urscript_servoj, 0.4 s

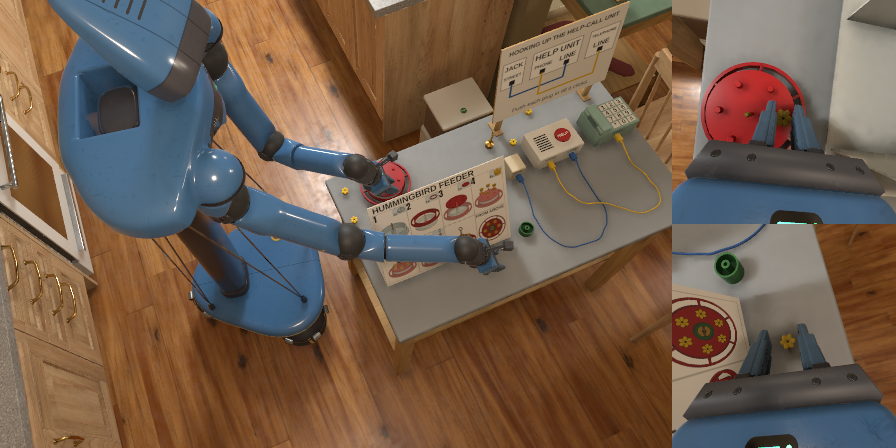R joints 15 43 48 13 -60 156, 776 -360 52, 55 5 -83, 9 -100 0, 38. L joints -39 16 98 -22 -92 -138, 530 -47 65, 50 7 -86, 14 -99 0, 24. Torso joints 642. Base. Camera 297 -891 1690, 2 42 -91, 98 -20 -7
servoj([0.2646, 0.7552, 0.8373, 0.2258, -1.0427, 2.7253]) # right
rq_move(151) # right
servoj([-0.6874, 0.2714, 1.7065, -0.3822, -1.6004, -2.4022]) # left
rq_move(191) # left
set_torso([0.642])
set_base([0.000, 0.000, 0.0000])

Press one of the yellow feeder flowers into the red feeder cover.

servoj([0.2646, 0.7636, 0.8201, 0.2266, -1.0359, 2.7236]) # right
servoj([-0.6821, 0.2669, 1.6831, -0.3705, -1.5793, -2.3946]) # left
rq_move(255) # left
set_torso([0.641])
set_base([0.000, 0.000, 0.0001])
